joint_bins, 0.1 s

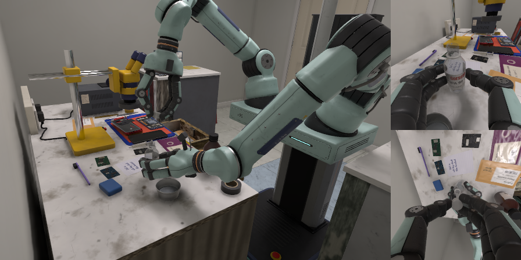R joints 11 44 47 92 -79 73 -136, 664 -60 215, 25 10 -96, -96 16 -24, 12, tips 0 -19 176, 15 16 178, -15 16 178. L joints 12 61 12 99 78 44 -85, 683 -47 57, 34 -88 -34, -93 -37 0, 36, tips 0 29 176, 15 -29 178, -15 -29 178. Torso joints 456. Camera 975 577 459, -54 -75 -39, -82 57 5

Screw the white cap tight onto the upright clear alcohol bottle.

128 128 128 128 128 128 128 0 128 128 128 128 128 128 128 128 128 128 128 128 128 128 128 128 35 128 128 128 128 128 128 128 128 128 128
